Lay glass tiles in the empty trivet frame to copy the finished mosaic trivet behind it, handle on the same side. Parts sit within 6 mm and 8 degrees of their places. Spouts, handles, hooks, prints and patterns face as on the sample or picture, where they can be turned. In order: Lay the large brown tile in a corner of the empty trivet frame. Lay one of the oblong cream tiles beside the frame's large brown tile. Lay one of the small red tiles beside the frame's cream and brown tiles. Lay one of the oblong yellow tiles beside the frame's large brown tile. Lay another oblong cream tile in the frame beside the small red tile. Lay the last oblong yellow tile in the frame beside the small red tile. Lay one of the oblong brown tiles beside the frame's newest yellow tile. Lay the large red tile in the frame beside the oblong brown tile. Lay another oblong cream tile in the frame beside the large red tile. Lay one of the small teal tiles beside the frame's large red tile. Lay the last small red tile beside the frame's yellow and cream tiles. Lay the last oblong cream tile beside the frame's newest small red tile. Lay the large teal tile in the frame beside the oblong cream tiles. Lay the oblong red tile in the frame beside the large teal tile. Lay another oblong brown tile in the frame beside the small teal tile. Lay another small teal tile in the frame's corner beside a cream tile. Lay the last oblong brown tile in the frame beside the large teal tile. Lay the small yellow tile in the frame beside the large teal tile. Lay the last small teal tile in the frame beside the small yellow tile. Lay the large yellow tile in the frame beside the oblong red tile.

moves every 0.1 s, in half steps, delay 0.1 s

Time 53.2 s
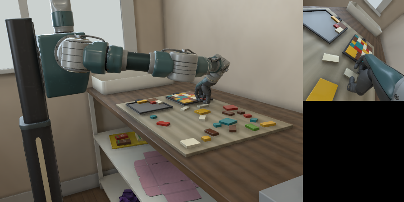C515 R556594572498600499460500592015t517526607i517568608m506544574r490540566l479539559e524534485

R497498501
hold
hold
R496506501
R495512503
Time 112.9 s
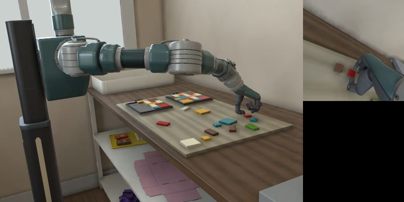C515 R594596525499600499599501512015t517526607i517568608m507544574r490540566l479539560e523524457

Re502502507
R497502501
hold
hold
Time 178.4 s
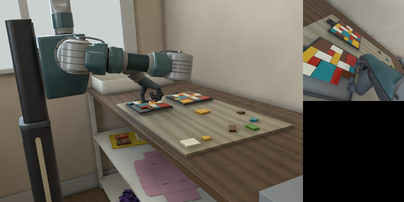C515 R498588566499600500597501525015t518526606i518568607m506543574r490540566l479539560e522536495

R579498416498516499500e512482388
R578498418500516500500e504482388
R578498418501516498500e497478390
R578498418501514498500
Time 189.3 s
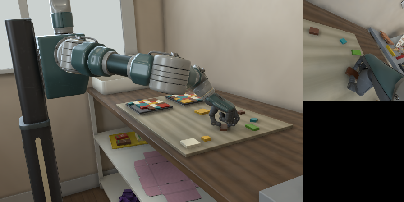C515 R563597497500600499594500467010t518529607i518564608m507543566r490541558l479540553e510530429

R476470522500494500500m500501498r499501498
R459468537500490500500
R442472557500486500500e514494521
R430478570500484500500m500501499r500502499l500501499e520496529
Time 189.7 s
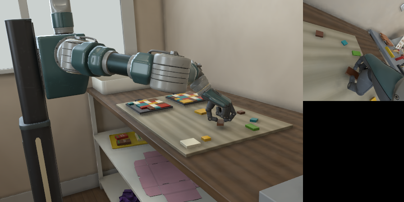C515 R559592501499600499595500470010t518529607i518564608m507544563r490542556l478541552e511529430

R421482578500482500500e524504543
R418486581500480500500e526506550
R418490581500480500500e527506559
R418492581500480500500
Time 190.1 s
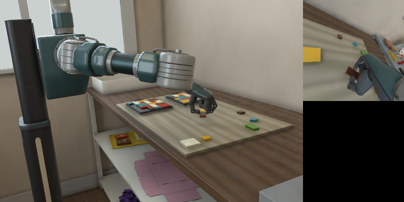C515 R544588516500600499598500482011t518529607i518564608m507545562r490543556l478542551e515529438

R416492580500480500500
R415494582500480500500
R415494582500480500500e523512587
R417496583500480500500e519510592
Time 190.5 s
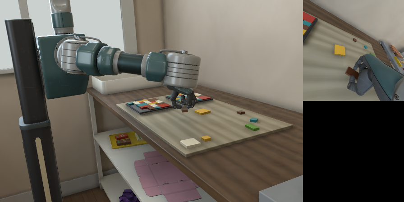C515 R528587532500600499600500496011t518529607i518564608m507545562r490543556l478542551e521532453

R418496581500480500500e514510597
R416498580500480500500e508510599
R415498582500480500500e506488607
R415500582499480502500e502460612
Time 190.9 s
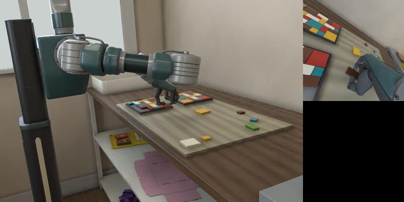C515 R511586549501600499599499510011t518529607i518564608m507545562r490543556l478542551e524534473

R415502582499480502500e492472611
R418502581500480500500e482500603
R416502580500480500500e472518600
R418504579500480500500e468516595
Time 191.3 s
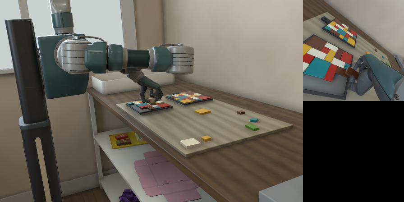C515 R495587565501600499597500524011t518529607i518564608m507545562r490543556l478542551e522530496

R421504576500482500500e463510591
R430508570500484500500e465508577
R441508559502486501500e464524560
R455510542502488501500e472540535
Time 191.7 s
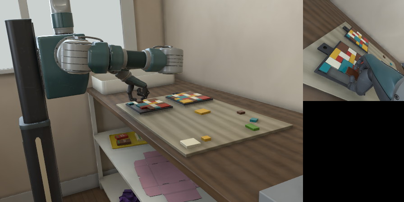C515 R479588581501600499593500536011t518529607i518564608m507545562r490543556l478542551e515533515

R471510526e481534519
R483508514500496500500
R492504506
hold
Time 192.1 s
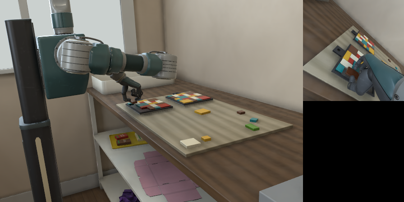C515 R473590587501600499591500542011t518529607i518564608m507545562r490543556l478542551e511538521

R498500499502500501500
hold
hold
R500504500502500501500
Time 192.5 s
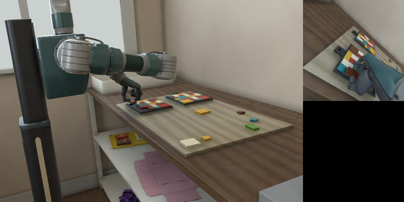C515 R472590587500600499591500542011t518529607i518564608m507545562r490543556l478542551e510539521

R500510500504502501500e499524489
R500514500504502501500e498534487
R498514499e497532489
R499508502e498520493
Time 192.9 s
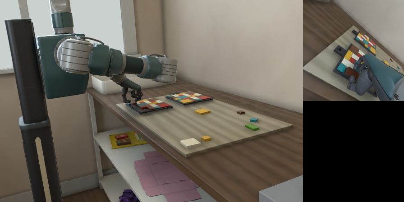C515 R473592588500600501591500541011t518529607i518564608m507545562r490543556l478542551e510542520

R499504502e499508497
R501504503e499508496
R500508500e498516493
R497506501e495522494
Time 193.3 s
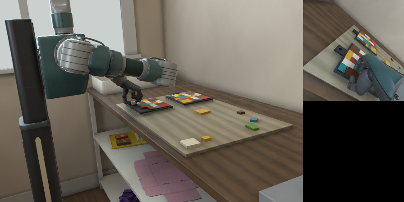C515 R473593588500600502591500541011t518529607i518564608m507545562r490543556l478542551e510545519

Re495522496
R497500503
hold
hold
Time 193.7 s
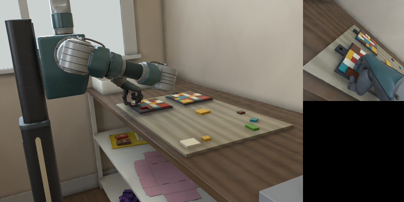C515 R473594588500600501591500541011t518529607i518564608m507545562r490543556l478542551e509549518

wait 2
Rt499507497i501493497
Rt500503499i501497499
Rt500499500i500501500
hold
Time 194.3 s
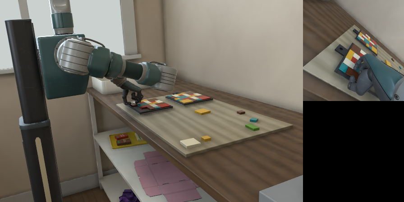C515 R473594588500600502591500541011t517529607i518564608m507545562r490543556l478542551e509549518

Rt500498500i499502500
Rt500499500m500499503r500499502l500499501
Ri500501500m500499506r500496504l501497503
Rr500499505l500499504
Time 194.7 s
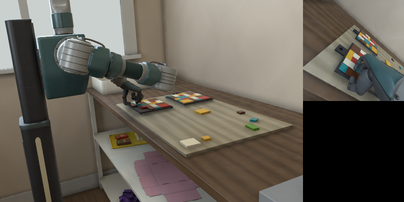C515 R473594588500600502591500541013t517527607i517566608m507545563r490543556l478542551e509549518

Rt500501500m500500506r500499503l500499503
Rm500500506r500500506l501499506
R501500498m500500505
Rm500500504r500499505
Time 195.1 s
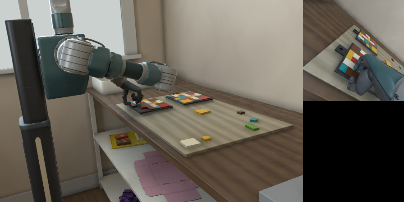C515 R473594588500600502591500541012t517528607i517566608m507544571r490541561l478540555e509549518

Rr500500502
R498500499
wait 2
R499492497t500498500i500502500
R503484490
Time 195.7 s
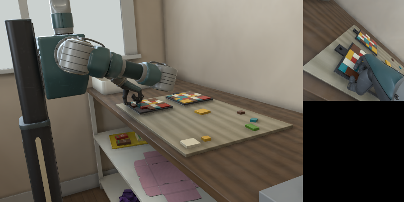C515 R473594588500600502591500541012t517528607i517566608m507544574r490540566l479539559e509549518

R516480476e520482475
R531484455e537462457
R546486435e546460433
R557488419500502500500e547470410
